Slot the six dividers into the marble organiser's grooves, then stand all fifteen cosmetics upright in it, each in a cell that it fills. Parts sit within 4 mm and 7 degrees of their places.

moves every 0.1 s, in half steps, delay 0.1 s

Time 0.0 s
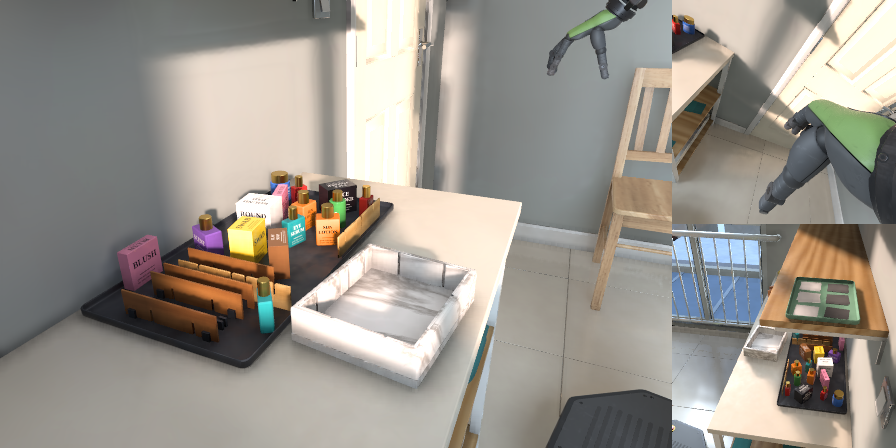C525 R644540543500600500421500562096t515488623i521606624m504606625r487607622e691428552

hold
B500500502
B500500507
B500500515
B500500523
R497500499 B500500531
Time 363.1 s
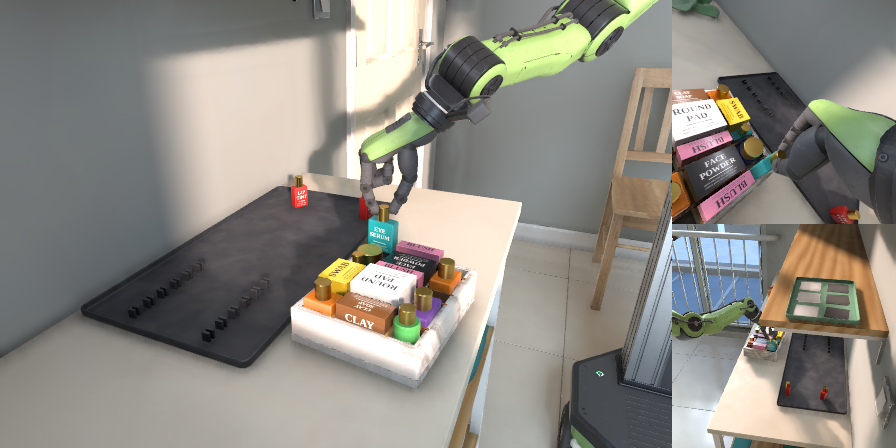C525 R519570413497600503400497504004t516533624i516559625m507545562r489543556e603510456

R500510500500500500500
R500510500
R500506500500500500500
hold
hold
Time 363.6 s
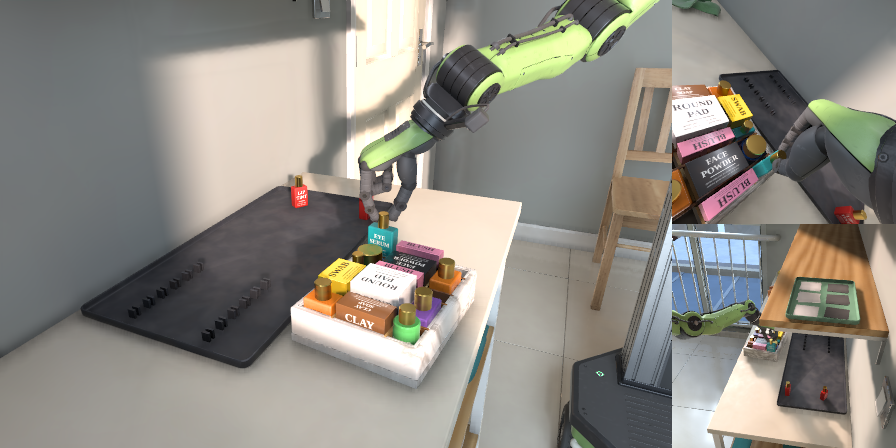C525 R519573414497600503400497504004t516533624i516559625m507545562r489543556e603510456

R498510501500498500500
R497522499499496498500
R499528498
R500526500497498499500
R501524502497500499500
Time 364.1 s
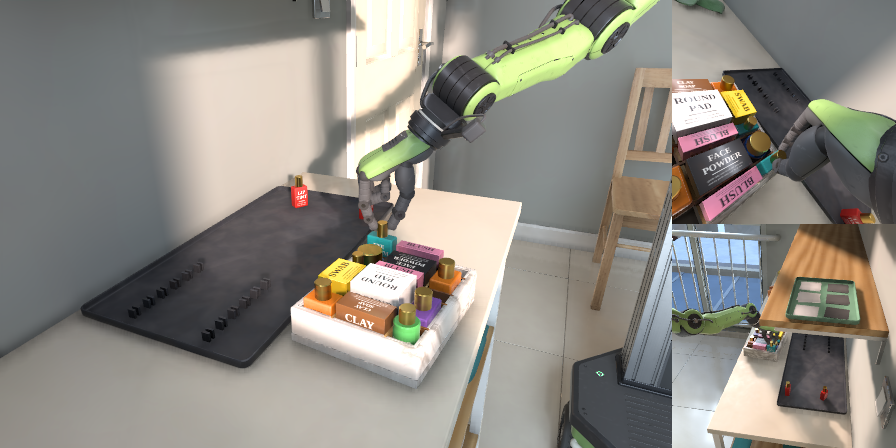C525 R519578414498600502400498502004t516533624i516559625m507545562r489543556e603509453

R501518502497500499500
R500512500
R500510500
R500504500500500500500
R500500500500500500500
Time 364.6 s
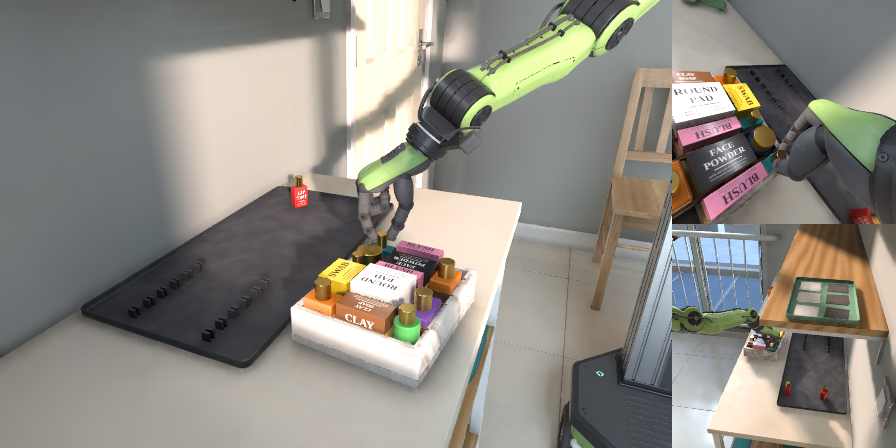C525 R519581414499600500400499501004t516533624i516559625m507545562r489543556e603508451

hold
R500500500
Rt500508498i501492497
Rt500503499i500497499
R500498500t500499500i500501500
R500496500t500498500i500502500
R500496500t500498500i500502500
R500494500
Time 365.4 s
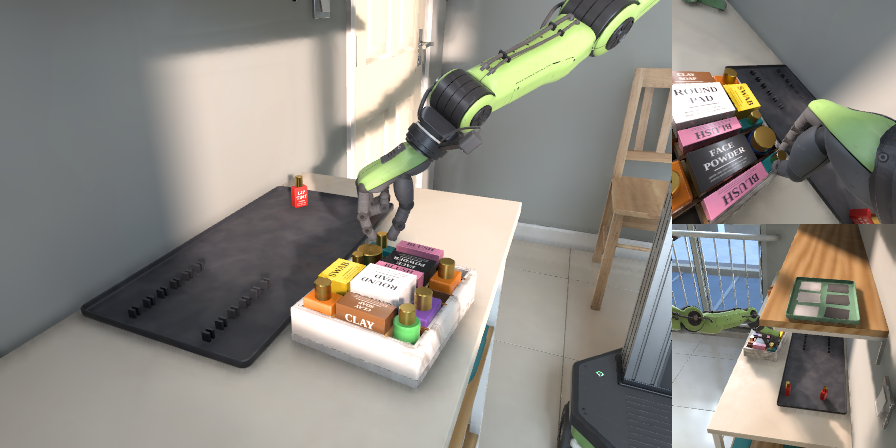C525 R519581414499600501400499501007t515531624i516561625m507545562r489543556e603508451

R500492500
R500486500503500501500i499502500m500500502r500499502
R502478499503502501500r500499505
R503468501503502503500m500500505
R501462502503502503500i500501500m500497506r501499505
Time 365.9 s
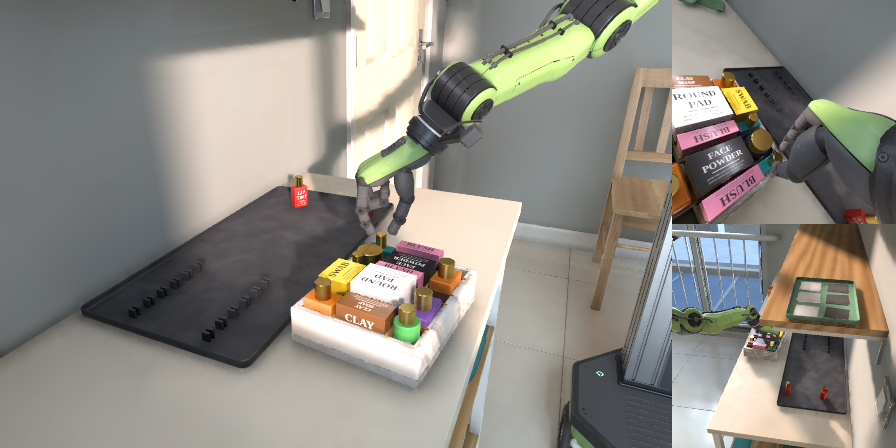C525 R519577414498600502400498502009t515530624i515564625m507545564r489542559e603509454

R499458512503508503500m499499507r501499505
R495460524503516501500t500495500i500504500m499500505r500499504
R492476541500524500500i500504500m499501504r500499503
R491494554497530499500m500500502
R494506560497534497500m500500502
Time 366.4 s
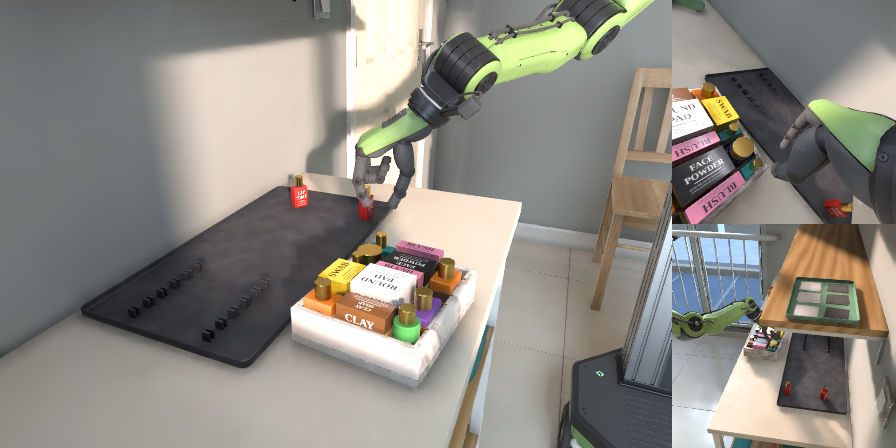C525 R517568420497600504401497515015t515526624i515568625m506543573r490541565e602509460

R495508559498534496500
R497508558499534498500
R500508559500534500500
R504508557498534501500
R503506556500534500500
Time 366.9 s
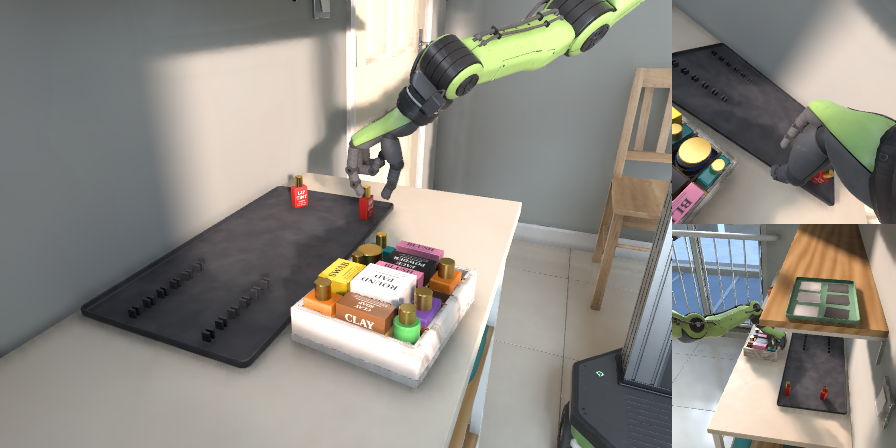C525 R517571435500600502411499545016t515525624i515569625m506543574r490540566e601509464

R506508554500534500500
R511512550500534500500
R517518547500534500500
R519520544500534500500
R520520539501530502500
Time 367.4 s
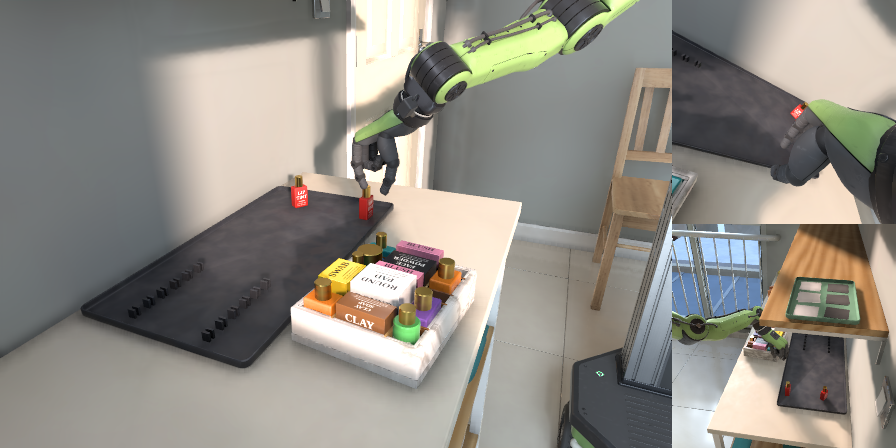C525 R519574448500600502429499570016t515525624i515569625m506543574r490540566e600508466

R517518529501522502500
R511510515502512499500
hold
R502500499500500500500
hold
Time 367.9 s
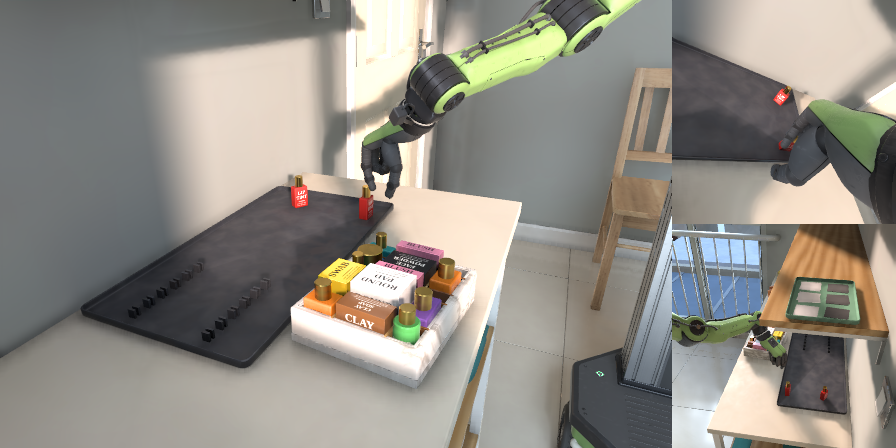C525 R522577454500600502439498579016t515525624i515569625m506543574r490540566e601509467

hold
hold
B505500495
B515500487
B526499476
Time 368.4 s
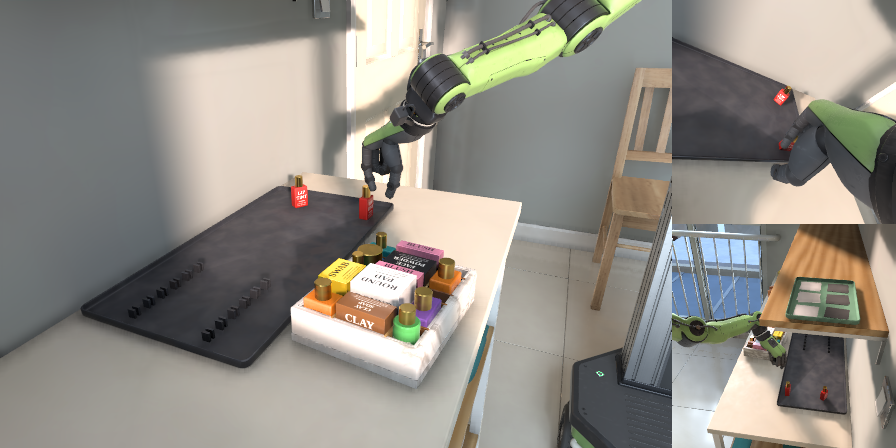C525 R522577454500600502440498580016t515525624i515569625m506543574r490540566e600509466

R497502497 B536499466
B545498459
B553498453
B560497447
R500502500 B564497443
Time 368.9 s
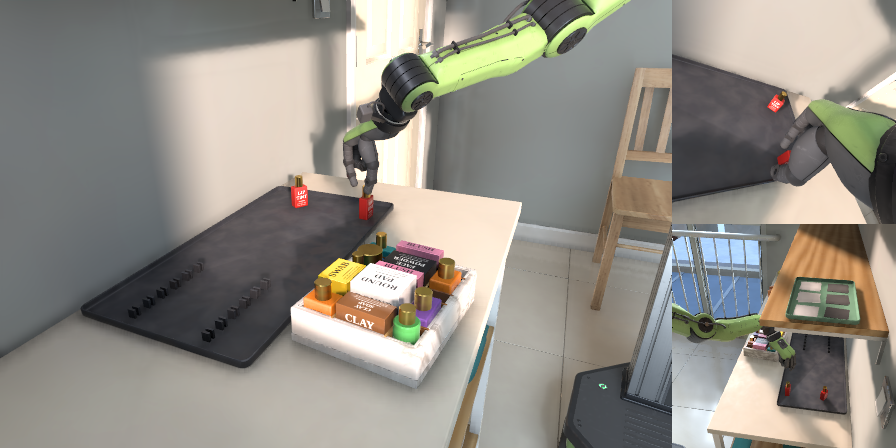C525 R510577461500600503451498587016t515525624i515569625m506543574r490540566e588509462

B568496439
B571496438
R499500503 B571496438
B569496440
B566496441
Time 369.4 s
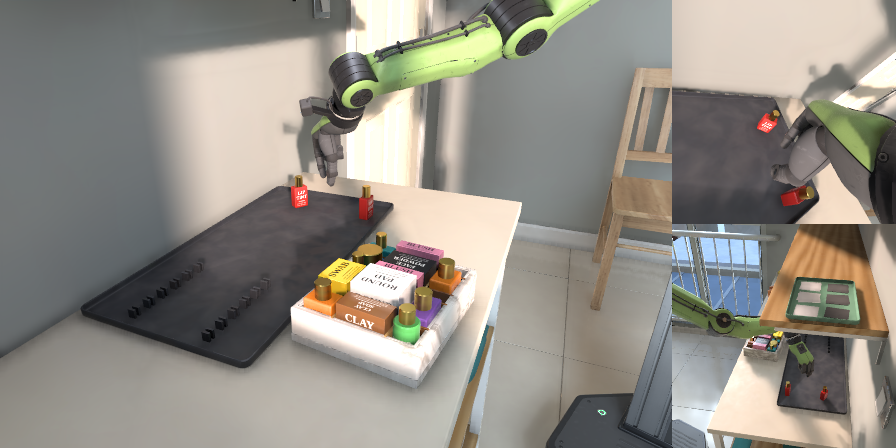C525 R494577476501600503472498596016t515525624i515569625m506543574r490540566e571509460

B561496447
B554497454
R502498499 B546498462
B537498469
B527498476
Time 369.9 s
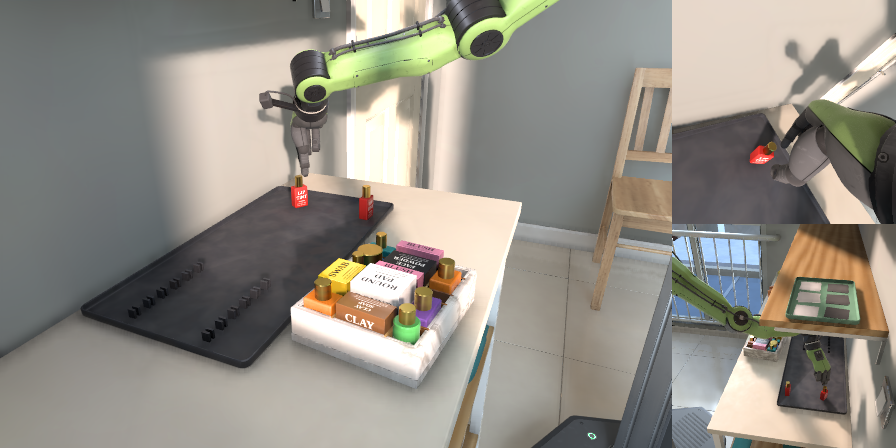C525 R484578489501600502489498599016t515525624i515569625m506543574r490540566e558509460

B517499486
R502498499
hold
R504498498
hold
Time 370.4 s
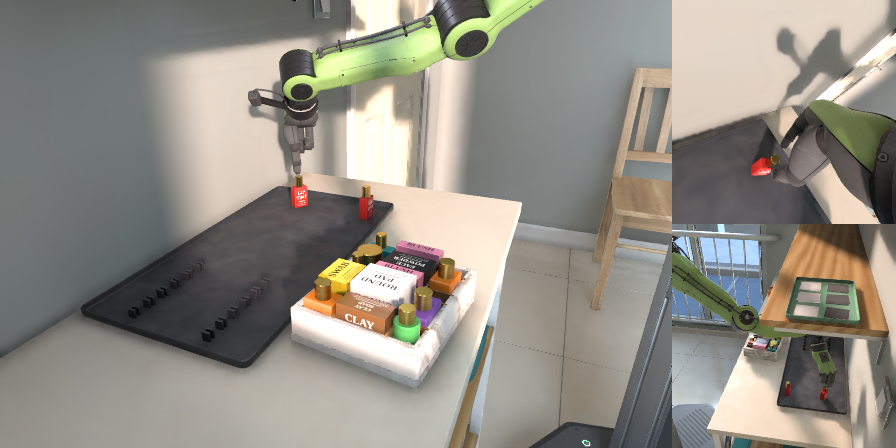C525 R482577491501600502492498600016t515525624i515569625m506543574r490540566e555509460

hold
hold
hold
hold
R502508504498500501500
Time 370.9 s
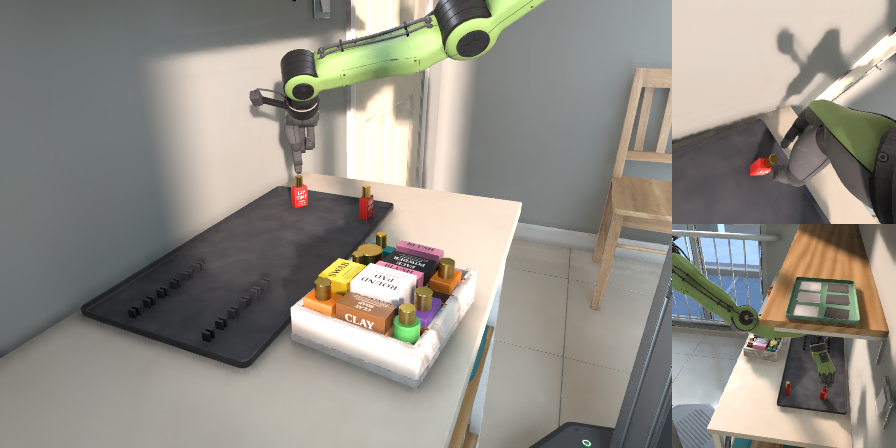C525 R482577492501600502492498600016t515525624i515569625m506543574r490540566e555509460

R501518506496502502500
R500526504496500502500
R501526502497498503500t500503500i500496500
R502522499497496503500t500504500i500495500
R502516499t500504500i500495500
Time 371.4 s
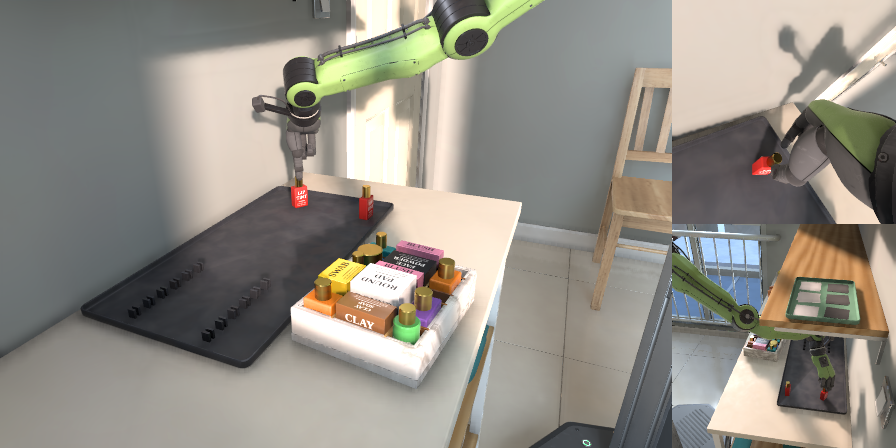C525 R482583493499600500492500600014t515526624i515567626m506543574r490540566e555509458

R500508500t500504500i500495500
Ri500495500
Rt500503500i501494500
Rt500503500i501494500
Rt499500500i500498499
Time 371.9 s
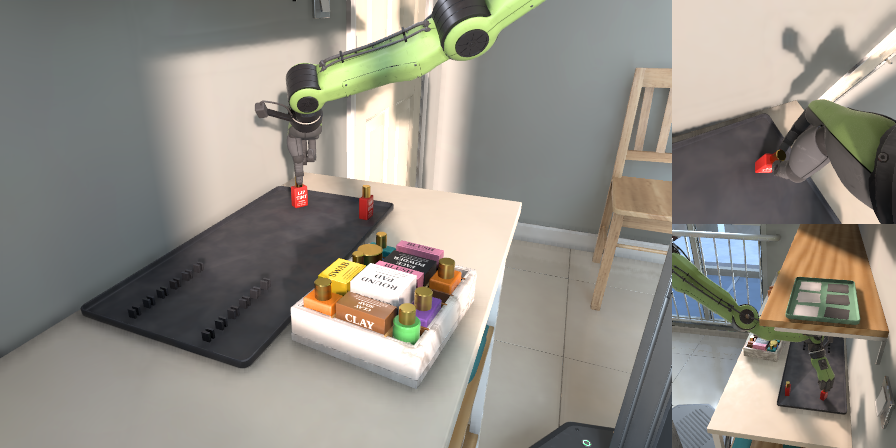C525 R482584493499600499491501600006t515531624i516560626m506543574r490540566e554509458

Rt500505499i500495498m500500499r500500499
Rt501510497i501491496m500500497r500500497
Rt502512496i502490496
R500498500m500500497r500500497
R500490500502500499500i502489497m500500497r500500497
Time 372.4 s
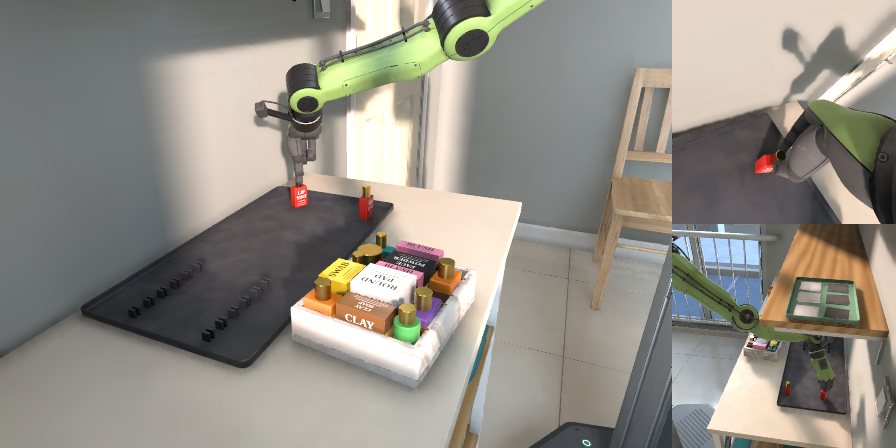C525 R482584493499600499491501600004t515532624i516558625m506544571r490541563e554509458

R499482498m500500497
R499472498503500497500m500500497r500500497
R498462496505500496500
R498448495507500495500m500500497r500501497
R498438495507502495500
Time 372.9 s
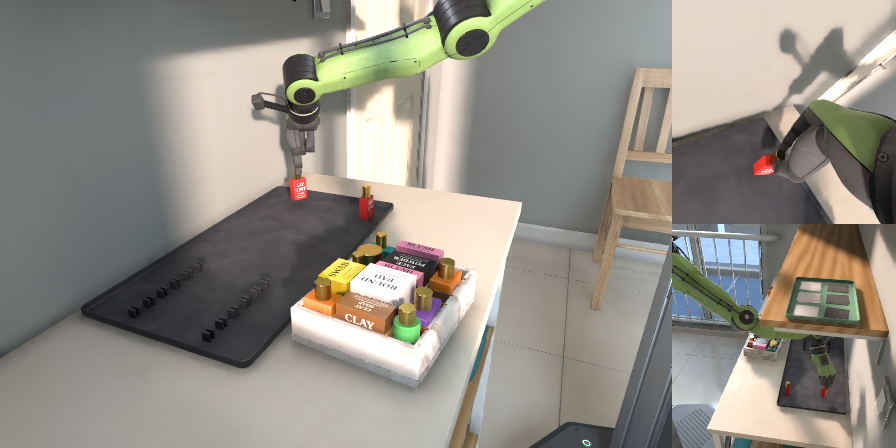C525 R482578493501600502491498600004t515532624i516558626m506544567r490541559e555509461

R496430495507502495500m500500497r500501498
R498432495505500496500
R498442495505500496500
R498452496m500501498r500501499
R499472498
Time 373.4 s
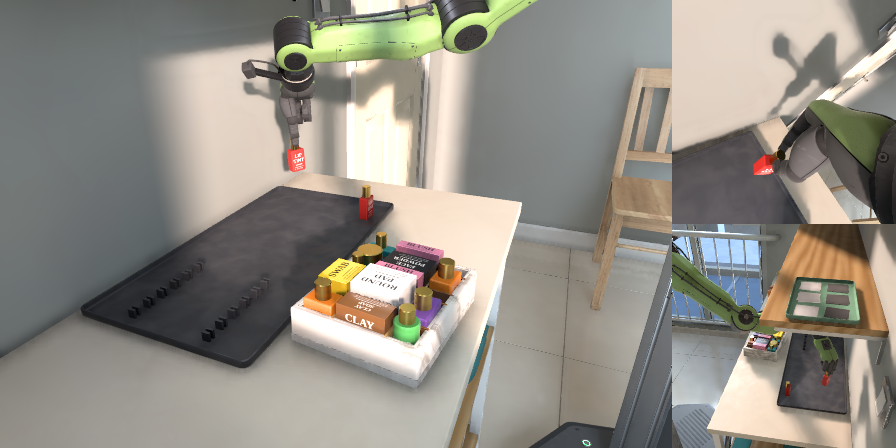C525 R481561492505600507492493599004t515532624i516558626m506544564r490542556e555506464

R500490500500500500500
hold
R500500500500500500500
R500500496500498500500
R499500478500490500500
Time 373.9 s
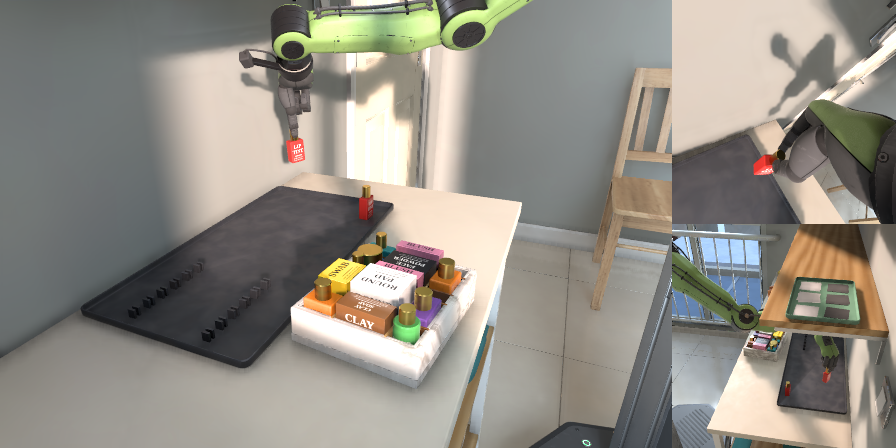C525 R481559492505600508492493599005t515532624i516558626m506545563r490543556e555506464

R499502459503478501500
R503504442503470503500
R507506431503464503500
R514506428502462504500
R519506428501462502500
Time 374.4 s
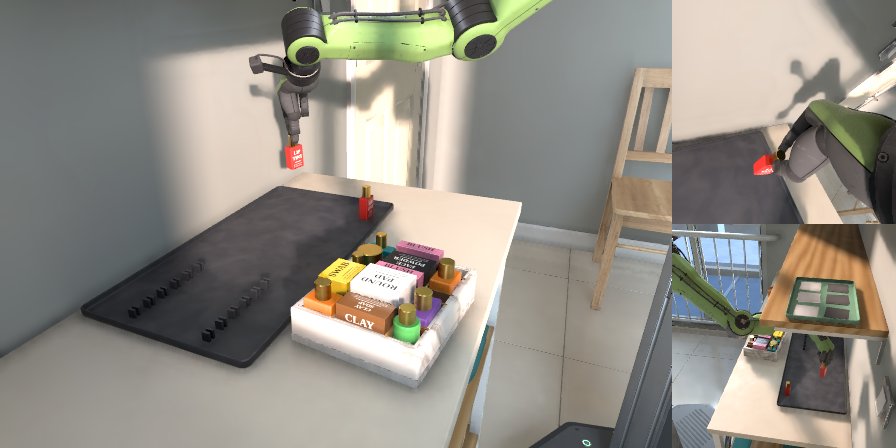C525 R482560479502599511469490594005t515532624i516558626m506545563r490543556e563513467

R526504430501462502500
R529504432501462502500
R537502435502462504500
R541502440502462504500
R547500442501462502500
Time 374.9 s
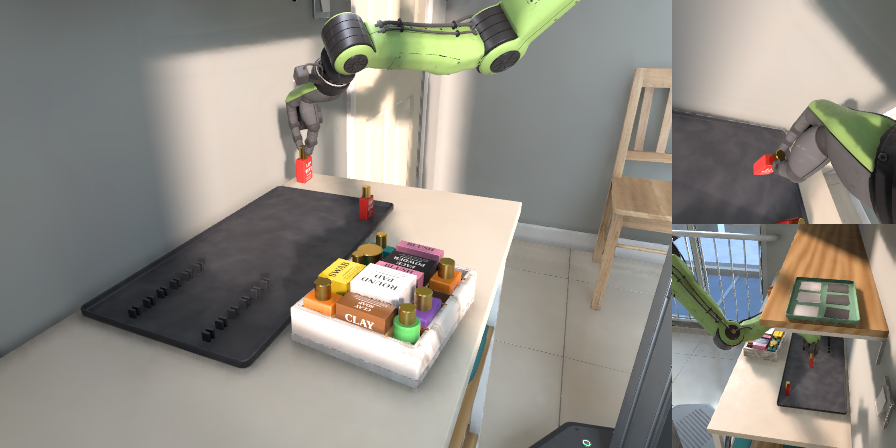C525 R490560462495599512439487578005t515532624i516558626m506545563r490543556e575518473

R549500443501462502500
R554502443501462502500
R557502446498462501500
R562504448498462501500
R564506452497462499500
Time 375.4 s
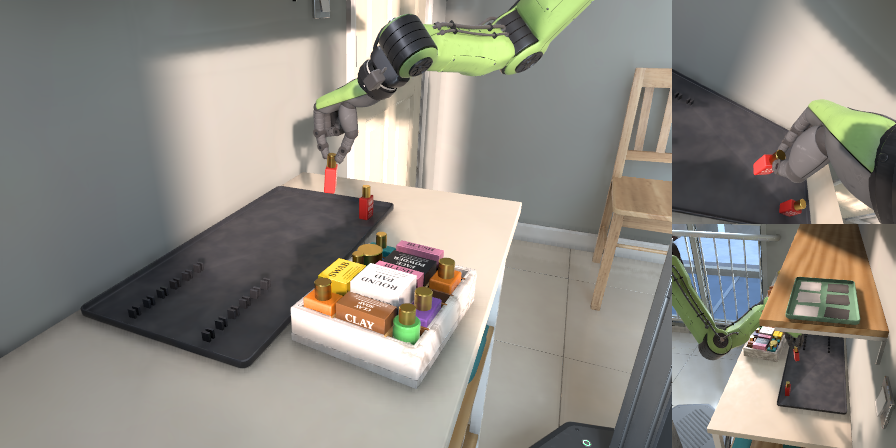C525 R503560448489599510416485552005t515532624i516558626m506545563r490543556e586517482

R566508456499462498500t502510498
R566510457498462496500
R566514462497462497500
R568518466496462495500
R569520469498462495500
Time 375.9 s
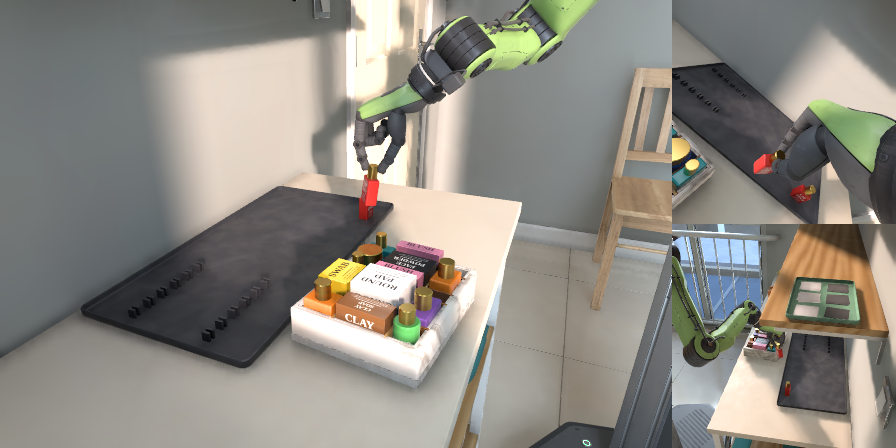C525 R520562437488599504403487521005t516532624i516558626m506545563r490543556e597513490

R570520471498464495500
R562518477496468495500
R549514483496476495500
R528510490498486496500
R511504495
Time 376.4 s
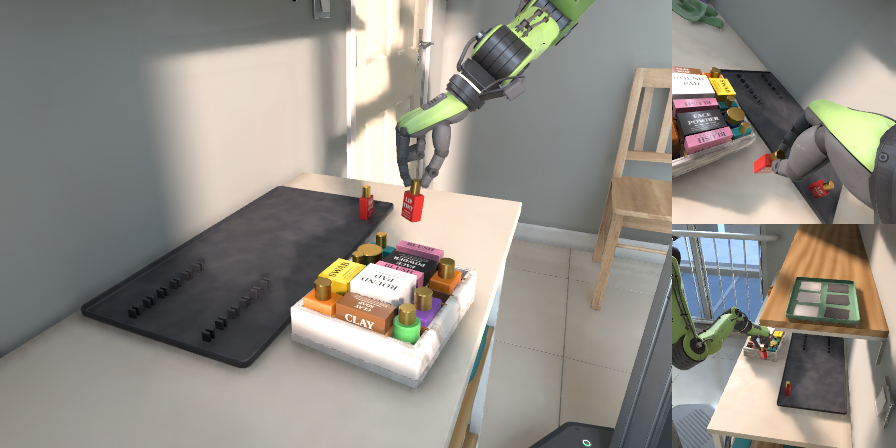C525 R535566431491600499401491494005t516532624i516558626m506545563r490543556e604508496

hold
hold
hold
R501490502e499488503
R500476500e499474503
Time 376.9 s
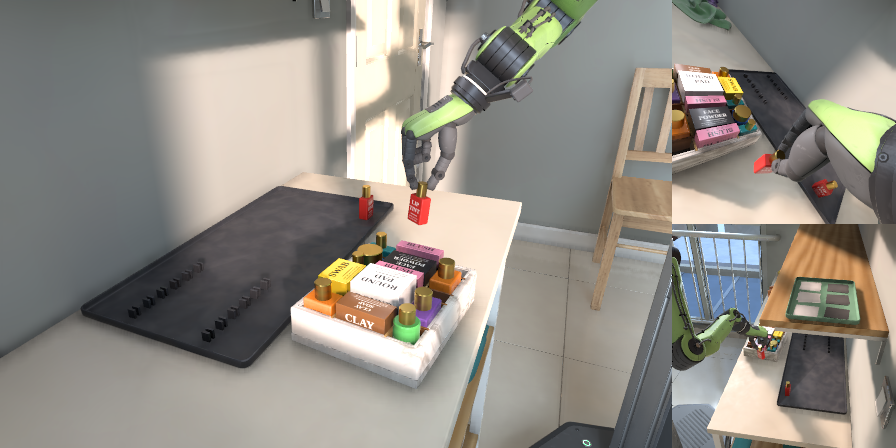C525 R536566431492600499401492493005t516532624i516558626m506545563r490543556e604508496

R500466500e500466500
R499470498e502472499
hold
hold
R500500500
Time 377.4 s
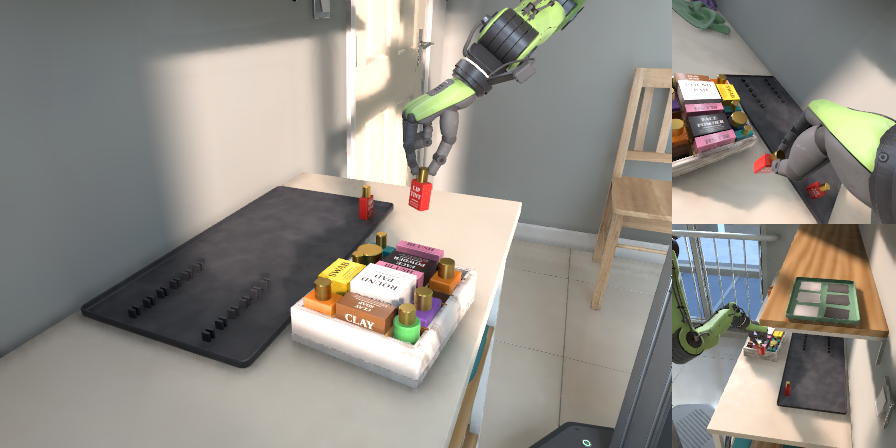C525 R536560431492600499401492493005t516532624i516558626m506545563r490543556e605502495

hold
hold
B500500501
B500500509
B500500524
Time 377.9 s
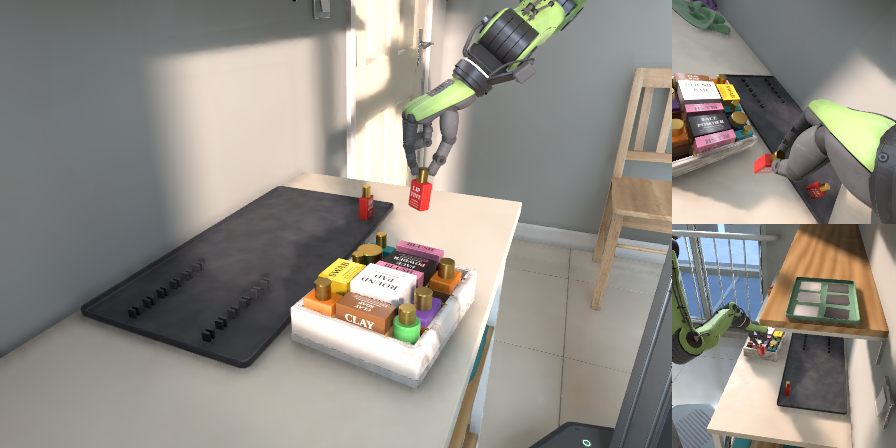C525 R536560430492600499401492492005t516532624i516558626m506545563r490543556e604502495

R499500498 B500500541
B500500555
R500500496500500500500 B500500565
B501500571
B501500571
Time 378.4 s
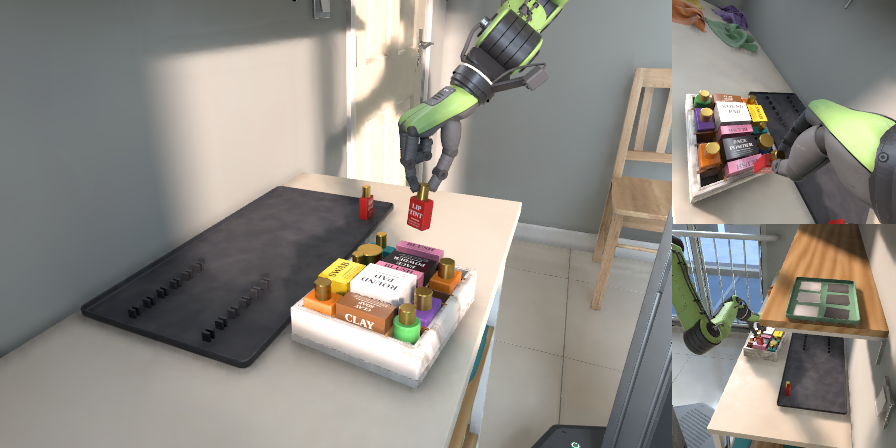C525 R532560406492600497404492473005t516532624i516558626m506545563r490543556e587503484

B501500567
B501500558
B501500546
B501500532
B501500514
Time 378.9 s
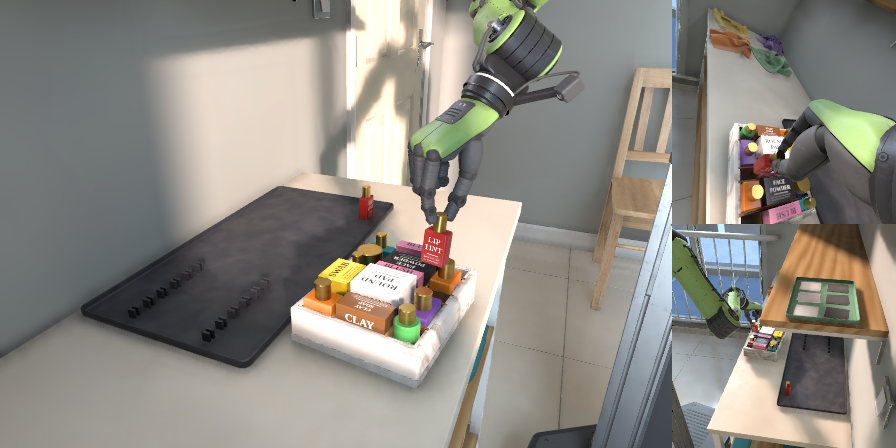C525 R534560383493600496411492454005t516532624i516558626m506545563r490543556e572503469

R499500503
hold
hold
hold
hold
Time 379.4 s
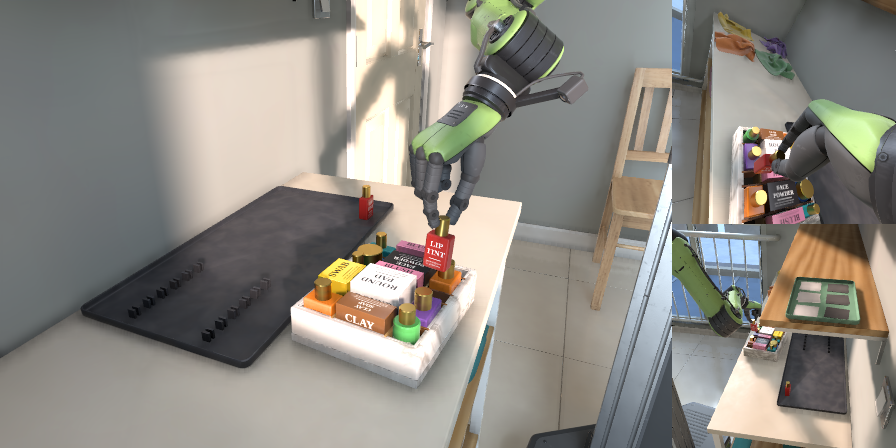C525 R534561383493600496411492454005t516532624i516558626m506545563r490543556e571502469

R503514501502502499500
R502528504503502497500
R501536502503502497500
R500536500
R499530498501500497500
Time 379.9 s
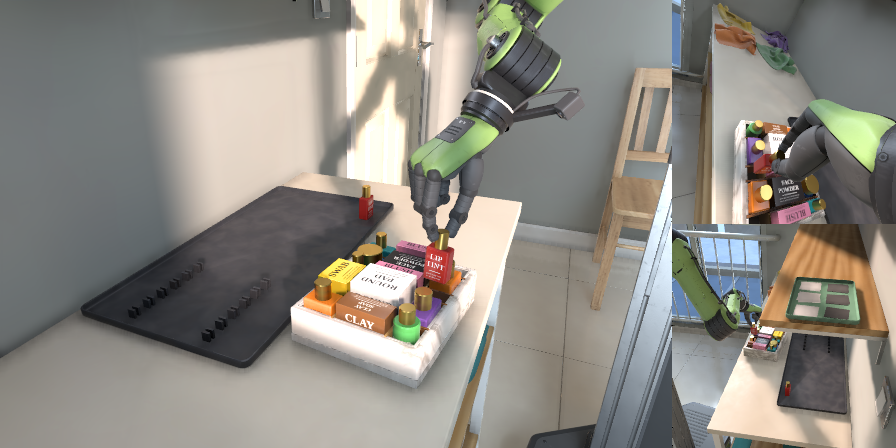C525 R534567383495600497411495455005t516532624i516558626m506545563r490543556e577508467

R499522498t501511496i501490496
R499516498
R498514501
R500510500500500500500
R500510500
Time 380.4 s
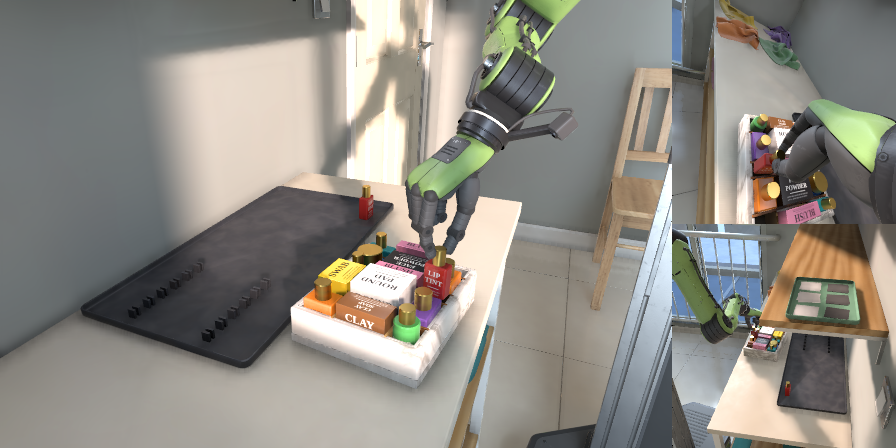C525 R533572383496600498411496455004t516532624i516558625m506545563r490543556e580511465

R500510500500500500500
R500510500
R500506500
hold
hold
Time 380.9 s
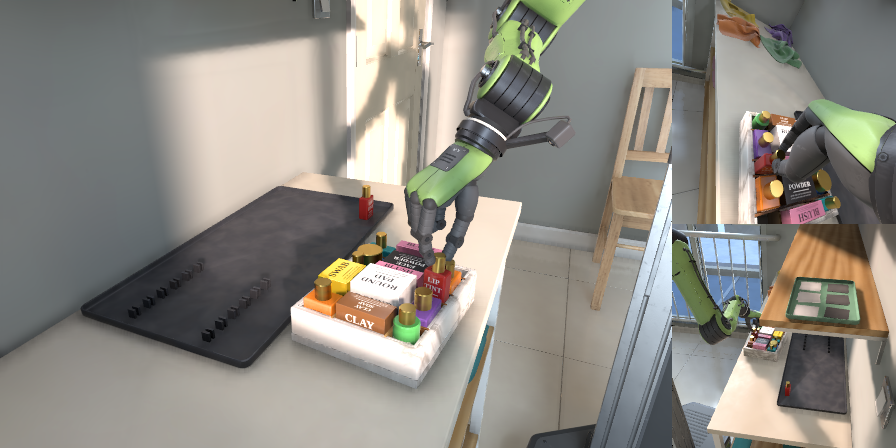C525 R533574383497600498411496455004t516532623i516558625m506545563r490543556e581512465

R500512500500500500500
R500522500499498498500
R500528500
R500526500
R500522500
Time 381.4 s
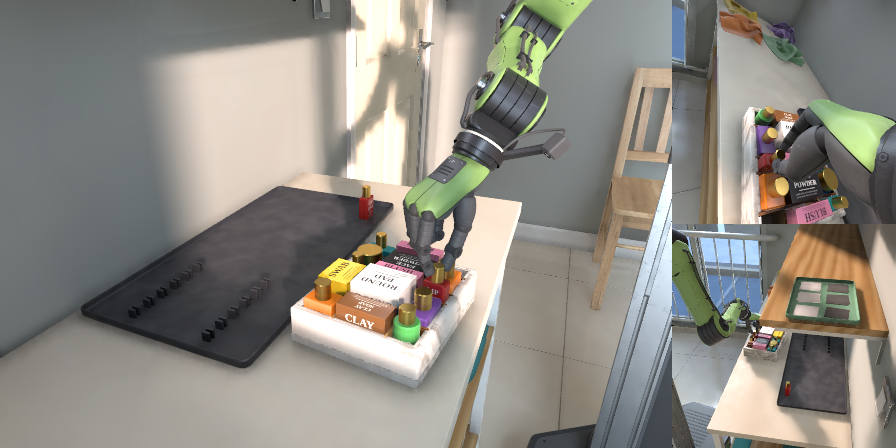C525 R533579383498600497411497454004t516532623i516558625m506545563r490543556e583514463

R500518500502500499500
R500512500
R500508500
R500504500
R500502500
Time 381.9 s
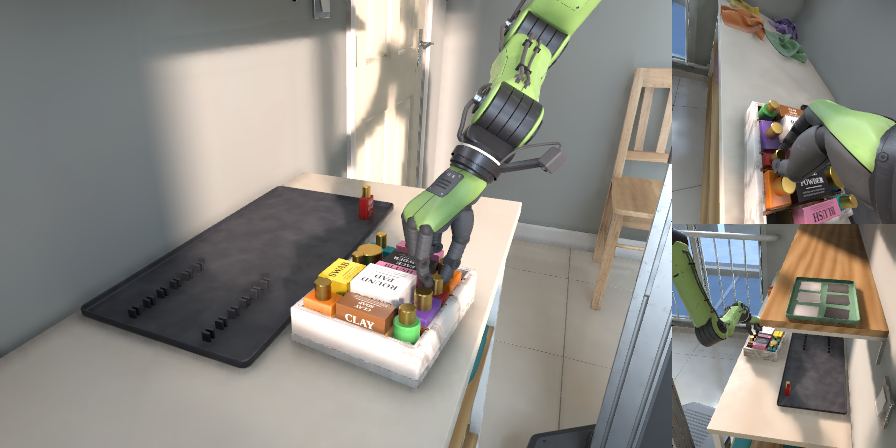C525 R533582383498600498411498454004t516532623i516558625m506545563r490543556e585516462

Rt500510498i502489497
hold
Rt500508498i501492497
R500500500t500503499i500497499
Rt500499500i500501500
R500498500t500498500i500502500
R500496500t501498500i500502500
R500494500t500498500
R500492500
